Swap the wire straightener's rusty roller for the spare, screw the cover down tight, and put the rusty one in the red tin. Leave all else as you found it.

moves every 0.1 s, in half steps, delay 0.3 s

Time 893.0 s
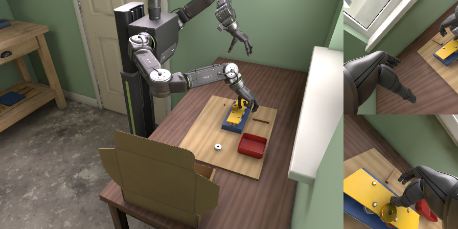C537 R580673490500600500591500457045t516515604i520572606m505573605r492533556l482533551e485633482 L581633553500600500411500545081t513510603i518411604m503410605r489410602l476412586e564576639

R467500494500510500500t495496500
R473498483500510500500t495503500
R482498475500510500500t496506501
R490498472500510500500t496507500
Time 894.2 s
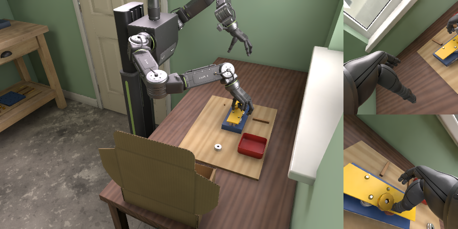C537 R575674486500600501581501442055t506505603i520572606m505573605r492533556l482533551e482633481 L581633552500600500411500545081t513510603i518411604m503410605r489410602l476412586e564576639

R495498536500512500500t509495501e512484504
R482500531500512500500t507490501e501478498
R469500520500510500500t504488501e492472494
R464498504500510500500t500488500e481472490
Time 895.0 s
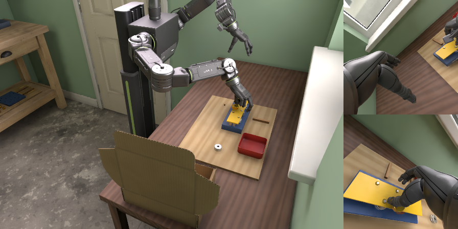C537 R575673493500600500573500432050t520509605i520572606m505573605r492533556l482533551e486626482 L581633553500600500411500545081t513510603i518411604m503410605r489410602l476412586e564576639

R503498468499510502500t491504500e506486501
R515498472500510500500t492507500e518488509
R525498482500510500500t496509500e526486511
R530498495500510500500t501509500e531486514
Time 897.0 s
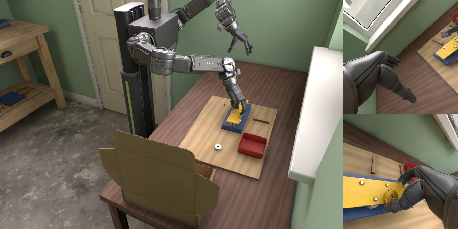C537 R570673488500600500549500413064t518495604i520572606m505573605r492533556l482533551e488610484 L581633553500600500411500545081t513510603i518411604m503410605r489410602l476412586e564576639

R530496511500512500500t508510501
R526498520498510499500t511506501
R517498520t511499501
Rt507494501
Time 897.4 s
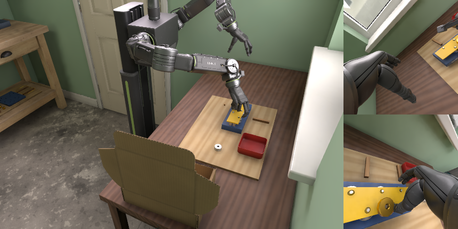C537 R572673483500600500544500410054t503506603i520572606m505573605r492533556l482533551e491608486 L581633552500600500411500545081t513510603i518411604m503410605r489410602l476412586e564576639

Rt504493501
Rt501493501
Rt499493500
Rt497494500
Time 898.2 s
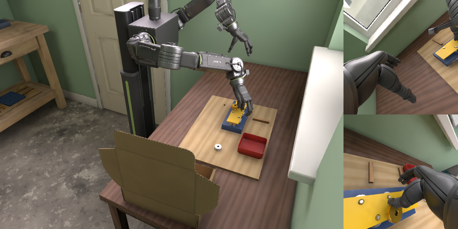C537 R576673486500600500540500408051t518509605i520572606m505573605r492533556l482533551e495607488 L581633553500600500411500545081t513510603i518411604m503410605r489410602l476412586e564576639

R470498518500508500500t494498499e500468509
R465498506500510500500t494500500e494474503
R466498496500510500500t495503500e489482499
R470498484500510500500t496504500e485490494
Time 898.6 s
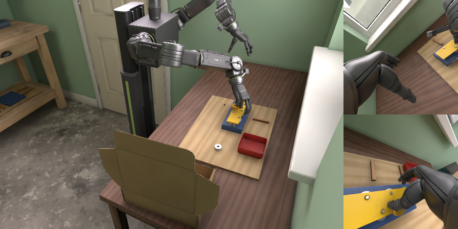C537 R575673489500600500536500407057t515503604i520572606m505573605r492533556l482533551e496605490 L581633553500600500411500545081t513510603i518411604m503410605r489410602l476412586e564576639

R480500494500508500500t498506500
R493500526t500506500e515486515
R503500547t502506501e529478527
R504500540t503504501
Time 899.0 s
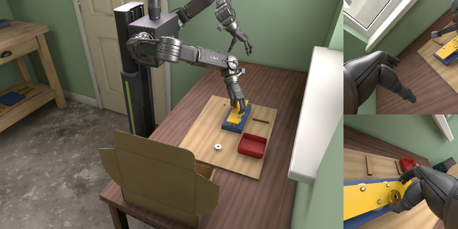C537 R569673489500600500531500405058t509501604i520572606m505573605r492533556l482533551e494601489 L581633553500600500411500545081t513510603i518411604m503410605r489410602l476412586e564576639

R500500521t503501501
Rt503499500
Rt502503500i500496500m500495500
hold
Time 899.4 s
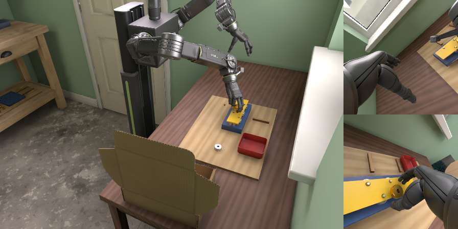C537 R569673494500600500529500404052t510508605i520572606m505573605r492533556l482533551e497598492 L581633553500600500411500545081t513510603i518411604m503410605r489410602l476412586e564576639

Rt500504500i500496500m500495500
Rt500504500i500496500m500495500
Rt500504500i500495500m500495500
Rt500504500i500495500m500495500
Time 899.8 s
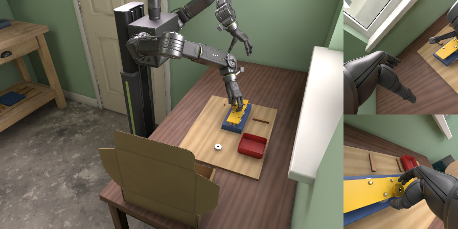C537 R569673494500600500529500404047t512509605i520569606m505569605r492533556l482533551e497598492 L581633553500600500411500545081t513510603i518411604m503410605r489410602l476412586e564576639

Rt500504500i500494500m500495500
Rt500504500i500494500m500495500
Rt500504500i500494500m500495500
Rt500505500i500494500m500495500
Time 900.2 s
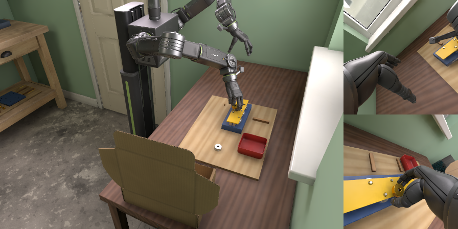C537 R569673495500600500529500404036t513514605i520563606m505563605r492533556l482533551e497598492 L581633553500600500411500545081t513510603i518411604m503410605r489410602l476412586e564576639

Rt500505500i500499500m500499500
Rt500505499i500496499m500497499l500500499
Rt501516496i499491497m500492497r500500498l500500498
Rt502526491i498485495m499487494l501500498
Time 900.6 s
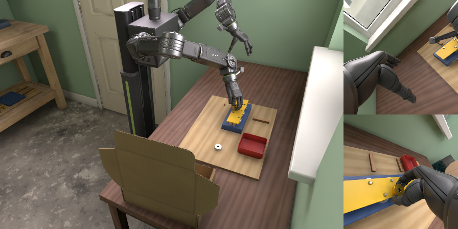C537 R569673494500600500529500404027t513518605i520558606m505558606r492533556l482533551e497598492 L581633553500600500411500545081t513510603i518411604m503410605r489410602l476412586e564576639

R499498502500480500500t503529489i498484495m499485494r500500497l501500498
R499498502500438500500t503529489i498483495m499485494l501501498
R498498504502396501500r500500497l501500498e420538442
R496498503500372500500t504526491i498484495m500487495l500500498
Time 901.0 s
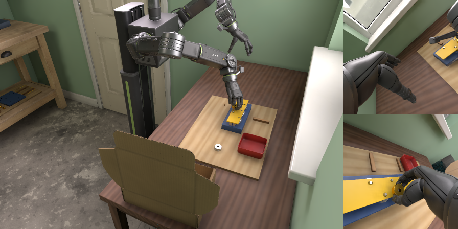C537 R569674494500600500529500404024t512520604i520557605m505557605r492533554l482533549e497598492 L581633553500600500411500545081t513510603i518411604m503410605r489410602l476412586e564576639

R497494501501386498500t505528489i498483494m500485494r500500498l500500498
R497490501499426497500r500500498l500500498
R499486502r500500498
Rr500500498l500501498
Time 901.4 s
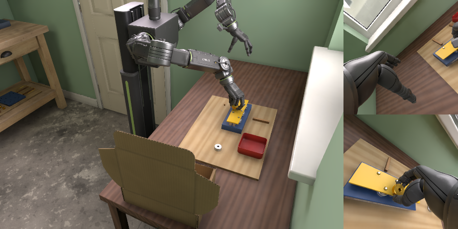C537 R569673494499600500582501443024t512521604i520557606m504557605r492533551l482533546e482603483 L581633553500600500411500545081t513510603i518411604m503410605r489410602l476412586e564576639

Rt502522493i498486496m501490496r500501498
Rt502521494i498487497
Rl500501499
Rr499501499
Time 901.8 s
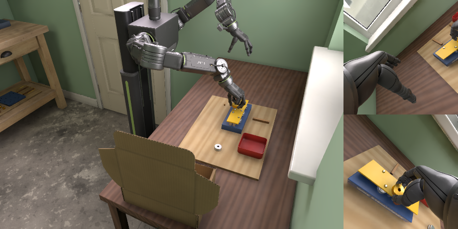C537 R569672494500600500590500456024t513520604i520557605m504556605r492533549l482534544e479603482 L581633553500600500411500545081t513510603i518411604m503410605r489410602l476412586e564576639

R497488505
R492468507
R474458516t502523493i498487496r500501500
R444466529t502522493m499491497
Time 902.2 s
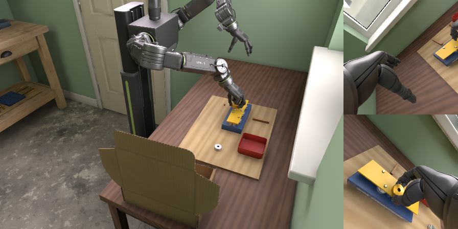C537 R569672494500600500590500455024t513519605i520556606m506556605r492534548l482535543e479604482 L581633553500600500411500545081t513510603i518411604m503410605r489410602l476412586e564576639

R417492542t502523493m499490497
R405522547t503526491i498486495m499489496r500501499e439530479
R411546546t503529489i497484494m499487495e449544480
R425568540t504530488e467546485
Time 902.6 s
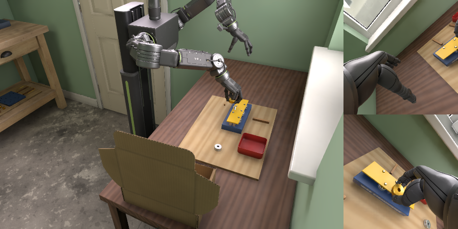C537 R563666497500600500589500455024t513519605i520556606m506556605r492535547l482535543e475602481 L581633553500600500411500545081t513510603i518411604m503410605r489410602l476412586e564576639

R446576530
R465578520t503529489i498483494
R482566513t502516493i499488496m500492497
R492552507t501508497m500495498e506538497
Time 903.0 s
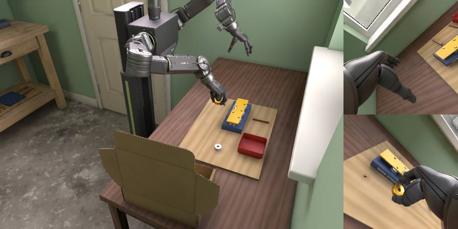C537 R548677505501600500589499455003t514534601i518550604m504548602r492536547l482535543e465609477 L581633553500600500411500545081t513510603i518411604m503410605r489410602l476412586e565576639

R496536503t501506499i500492498m500497500r500500501
Rt499494503i501502501m500508503l500500501
Rt498478506i501515502m501519505r500499504l501498505
Rt498472505i502519501m501522503r500498507l501497505
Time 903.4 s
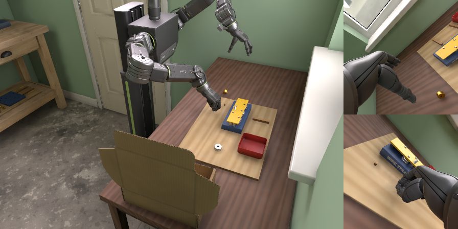C537 R546687506500600500589500455000t514541599i518546603m505543601r492536547l482535543e465616477 L581633553500600500411500545081t513510603i518411604m503410605r489410602l476412586e564576639

Ri501516501m501516502l500499505
Ri500508500m500508500l500500503
Rr500500502l500500502
hold
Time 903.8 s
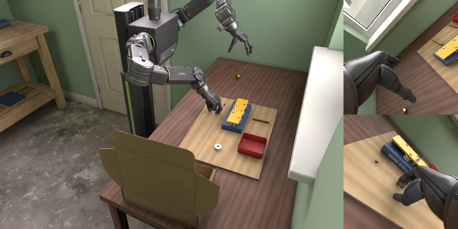C537 R545688506500600500590500455029t513520604i520561605m505562605r492534552l482532547e465616477 L581633553500600500411500545081t513510603i518411604m503410605r489410602l476412586e564576639

Rr500500501
hold
hold
hold
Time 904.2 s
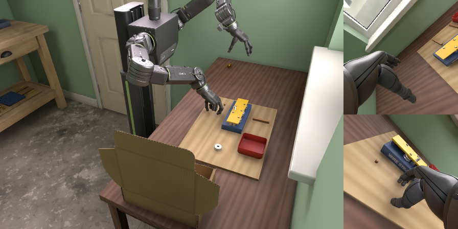C537 R545688506500600500589500455041t512512604i520566605m505567605r492534555l482532550e465616477 L581633553500600500411500545081t513510603i518411604m503410605r489410602l476412586e564576639

hold
R499474502t500499500i500501500m500501500
R502446501t500493500i500507500m500506500
R516416495t500488500i500512500m500512500
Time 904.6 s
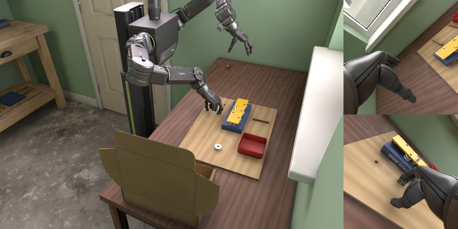C537 R545688506500600500589500455041t512512604i520566605m505567605r492534555l482532550e465616477 L581633553500600500411500545081t513510603i518411604m503410605r489410602l476412586e564576639

R534406486t500489500i500511500
R561414473
R583434462e547460513
R598462455
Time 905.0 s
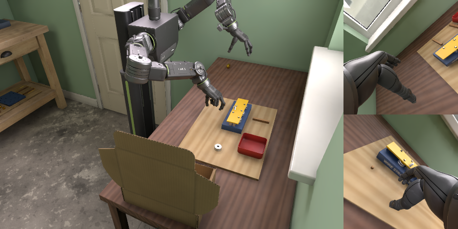C537 R547678505500600500589500455058t512504604i520575605m505575605r492534555l482532550e464614477 L581633553500600500411500545081t513510603i518411604m503410605r489410602l476412586e564576639

R600486451
R588506458
R570518466
R540516480
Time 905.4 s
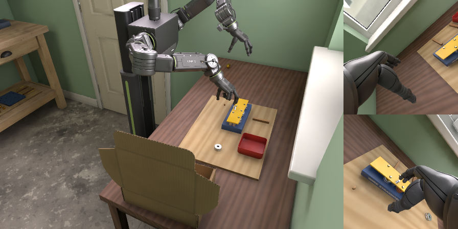C537 R561668498499600500590501456066t512500604i520579605m505579605r492534555l482532550e470607479 L581633553500600500411500545081t513510603i518411604m503410605r489410602l476412586e564576639

R518510491
hold
hold
hold
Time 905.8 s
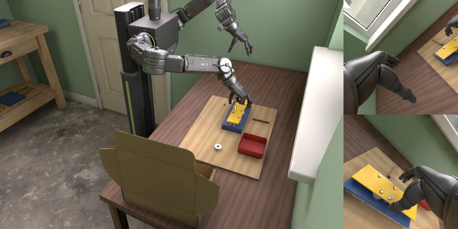C537 R573670493499600501590501455066t512500604i520579605m505579605r492534555l482532550e480608481 L581633553500600500411500545081t513510603i518411604m503410605r489410602l476412586e564576639

R499514502
R499530502
R499536502
R497532501
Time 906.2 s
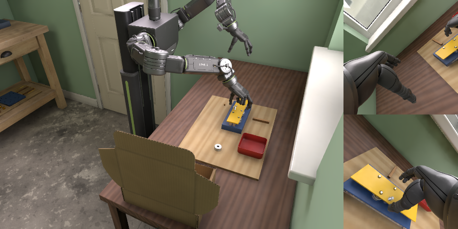C537 R573671492500600500590500455066t512500604i520579605m505579605r492534555l482532550e481609481 L581633553500600500411500545081t513510603i518411604m503410605r489410602l476412586e564576639

R499520502
R499512502
R499504502
hold
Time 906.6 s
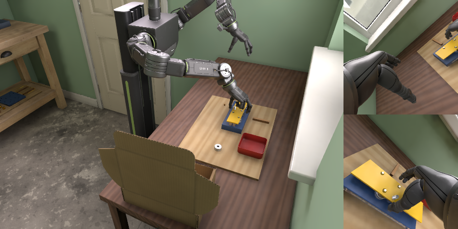C537 R573677492500600500590500455066t512500604i520579605m505579605r492534555l482532550e482611481 L581633553500600500411500545081t513510603i518411604m503410605r489410602l476412586e564576639

hold
Rt500506500i500495500m500494500
Rt500512500i500489500m500489500
Rt500513500i500488500m500488500
Rt500506500i500493500m500493500
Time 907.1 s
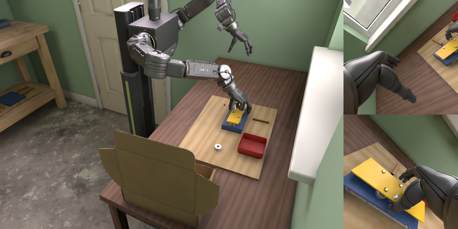C537 R573678492500600500590500455066t512500604i520579605m505579605r492534555l482532550e482612481 L581633553500600500411500545081t513510603i518411604m503410605r489410602l476412586e564576639

Rt501506500i500501500m500500499r500500499
Rt501518499i499496500m500495499r500500498l500501498
Rt502529494i499490499m500489497l501500498
Rt502529494i499488499r500500498l501500498
Rt503531492i499484498m500484497r500500498l501500498
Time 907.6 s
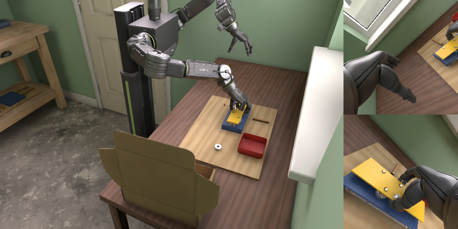C537 R573678492500600500589500455050t512507605i520570605m505569605r492534555l482532550e482612481 L581633553500600500411500545081t513510603i518411604m503410605r489410602l476412586e564576639

Rr500500498
Rr500500498l500500498
Rr500500498l500500498
Rt502532492i499486498r500500498
hold
